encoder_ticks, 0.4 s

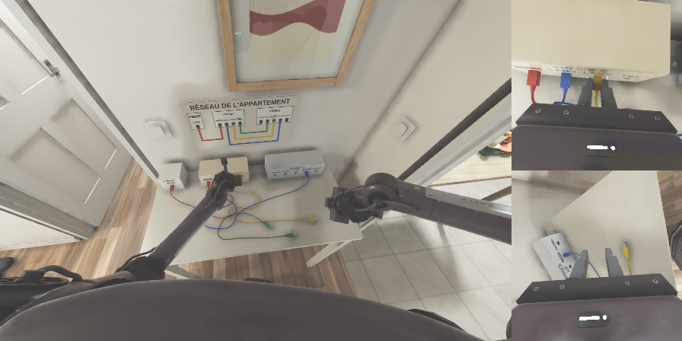R joints 78 65 -106 122 -53 -45 -127, 454 -261 145, 48 -12 -87, -86 11 -49, 30. L joints 10 15 -30 86 11 -62 33, 585 168 47, 54 12 -83, 21 -98 0, 14. Torso joints 855. Base. Head 5 52. Camera 131 5 739, 61 5 -79, 9 -100 0
2930,2787,846,3433,1440,1532,607,30,2167,2214,1711,3022,2171,1346,2429,14,855,0,0,2048,2104,2640

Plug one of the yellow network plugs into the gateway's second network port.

2930,2787,846,3432,1440,1533,607,30,2166,2215,1711,3024,2172,1343,2429,30,855,0,0,2048,2103,2640
